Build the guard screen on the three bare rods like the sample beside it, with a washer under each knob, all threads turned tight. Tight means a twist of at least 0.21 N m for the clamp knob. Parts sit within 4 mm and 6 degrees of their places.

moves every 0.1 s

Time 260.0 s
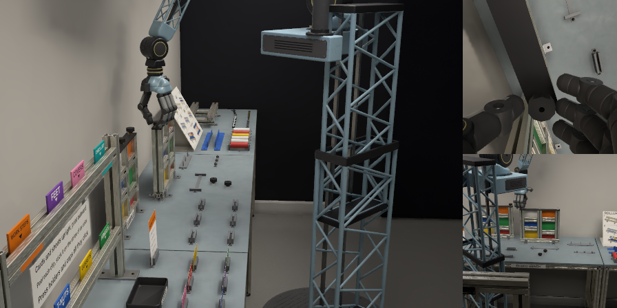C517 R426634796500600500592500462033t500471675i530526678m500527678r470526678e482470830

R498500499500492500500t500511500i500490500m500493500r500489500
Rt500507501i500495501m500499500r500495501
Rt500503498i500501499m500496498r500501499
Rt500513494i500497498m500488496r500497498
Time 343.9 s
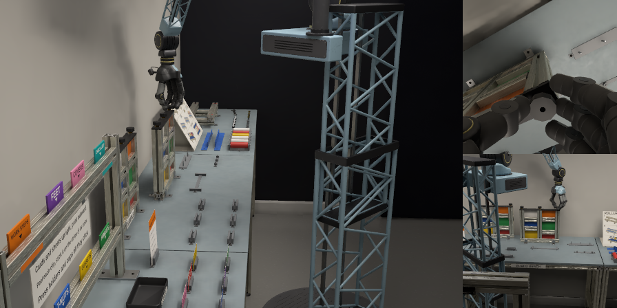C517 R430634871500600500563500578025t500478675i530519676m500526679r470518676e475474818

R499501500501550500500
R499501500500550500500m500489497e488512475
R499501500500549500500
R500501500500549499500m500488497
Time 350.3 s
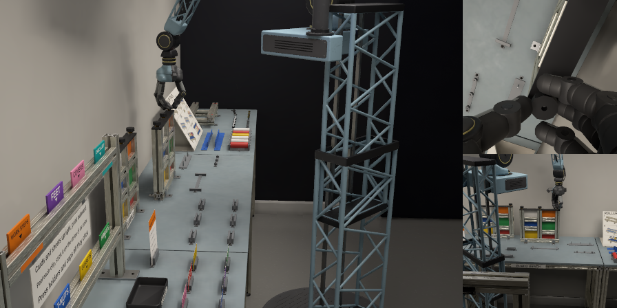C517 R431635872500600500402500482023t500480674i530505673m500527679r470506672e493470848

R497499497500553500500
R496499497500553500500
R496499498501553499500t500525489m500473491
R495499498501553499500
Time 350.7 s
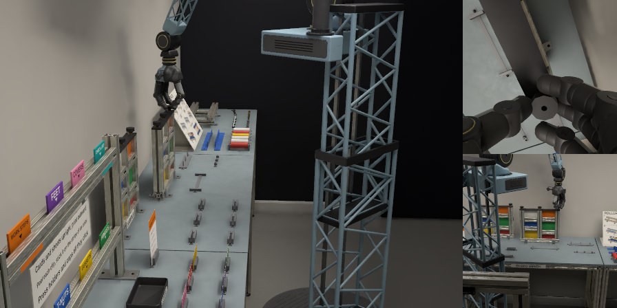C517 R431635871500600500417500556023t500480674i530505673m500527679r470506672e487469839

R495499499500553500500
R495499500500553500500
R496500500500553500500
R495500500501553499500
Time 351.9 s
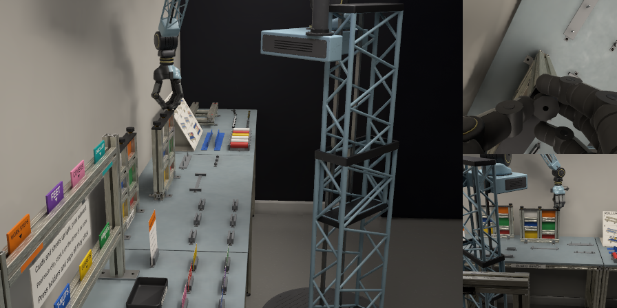C517 R429635871500600500593500535023t500482674i530504673m500529680r470505672e471477809

R501500502500518500500t500522490
hold
Rt500520492i500501501m500470490r500501501
R502500501t500519492i500502501
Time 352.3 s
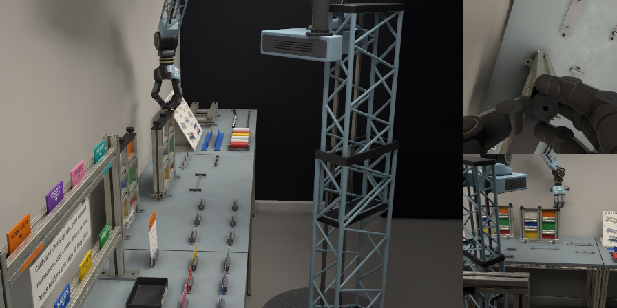C517 R429635871500600500596500526023t500482675i530504673m500529680r470505673e470479807

R500500500500500500500r500502501
hold
hold
hold
R500500500500500500500
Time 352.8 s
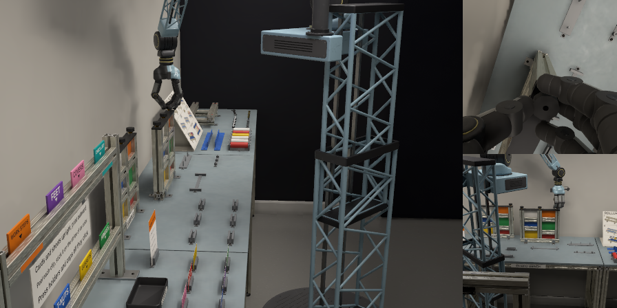C517 R429634871501600500596499527023t500482675i530506674m500529680r470506673e470479807

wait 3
Rt500516493m500476492
Rt500508497m500487497
Rt500499500m500499500
Ri500501500m500501500r500501500
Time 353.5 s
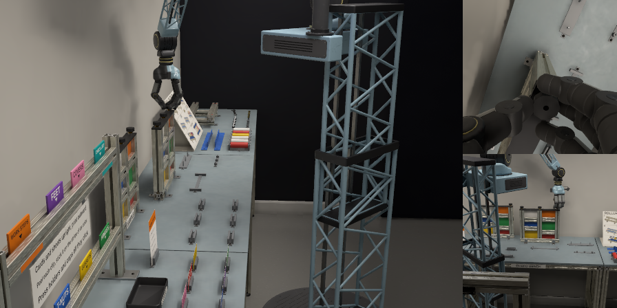C517 R429634871501600500596499528026t500481675i530506674m500530681r470506673e470479807

Rt500499500
Ri500502500r500502500
Rt500498499i500503500m500501499r500503500
Rt500494500i500508501m500504499r500508501
Rt500490500i500515503m500504498r500515503
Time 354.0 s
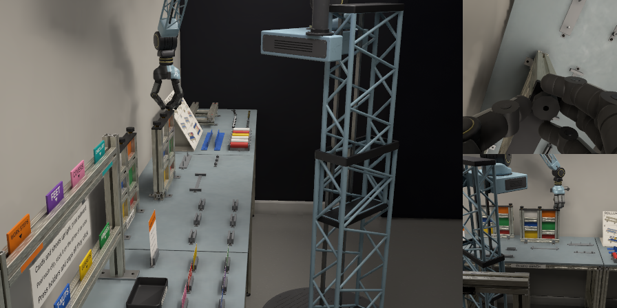C517 R429635871501600500596499527033t500477675i530511674m500533680r470512674e470479807

Rt500492501i500515504m500501499r500515504
Ri500512503m500498499r500511503
Rm500496500r500506502
Rt500498501i500505501r500505501
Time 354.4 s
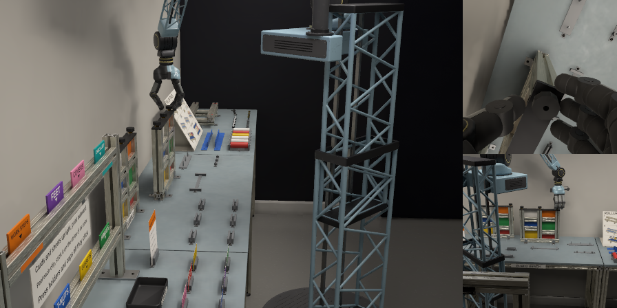C517 R429635871501600500596499527038t500471675i530525678m500532679r470525678e470479807

R501495501t500495501i500507501m500501500r500507501
R502488501500497501500t500495500m500502499
R502483501500486501500i500504500r500504500
R502483501500472500500t500499500i500501500m500499500r500500499
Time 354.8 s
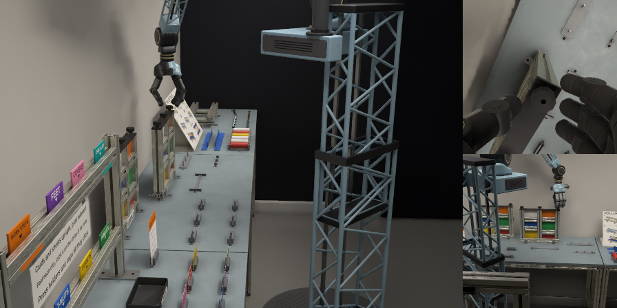C517 R429629872500600500591500541043t500467676i530531678m500533678r470531678e471475808

R511482500500463500500t500497500i500503500m500502500r500503500
R526481499499459500500t500494500i500506500m500505500r500506500
R540479497499459500500t500491500i500509500m500509500r500510500
R549479497500459500500t500489500i500511500m500511500r500511500
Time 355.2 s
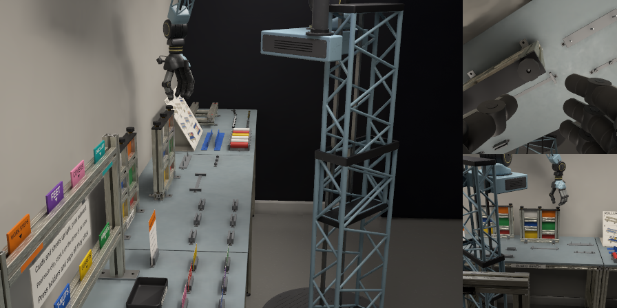C517 R442621871500600501552500585055t500461676i530538678m500539678r470538678e480461815

R550481496500461500500t500490500i500509500m500509500r500509500
R547482496499464500500m500505500
R537486497499471499500r500503500
R526490499499480499500
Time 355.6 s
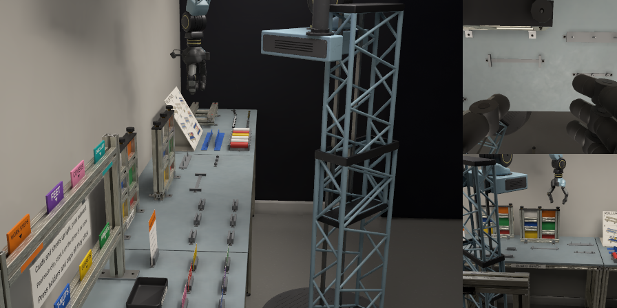C517 R460614870499600501506500600069t500453676i530545678m500545678r470545678e494445824

R514495498499490499500
hold
R501501500500499499500
hold
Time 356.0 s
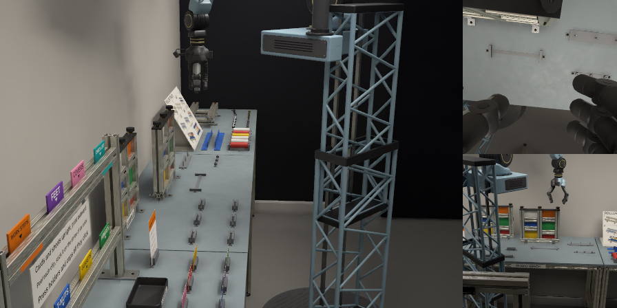C517 R462614869500600500500500600070t500452676i530545678m500545678r470545678e497443826

R500500500
hold
hold
hold
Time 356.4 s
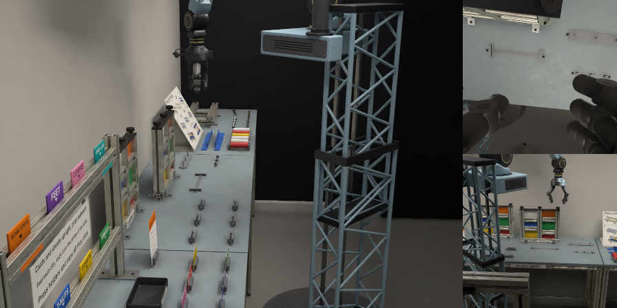C517 R462614869500600500500500600070t500452676i530545678m500545678r470545678e497443825

hold
hold
hold
hold
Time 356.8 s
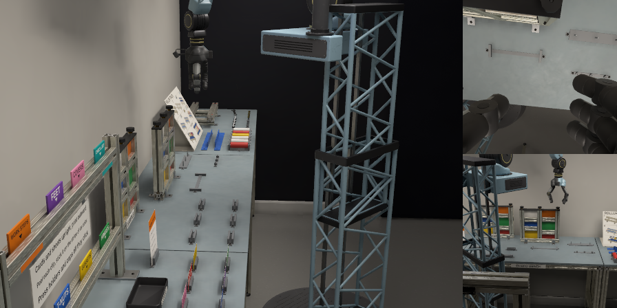C517 R462614869500600500500500600070t500452676i530545678m500545678r470545678e497443825

done
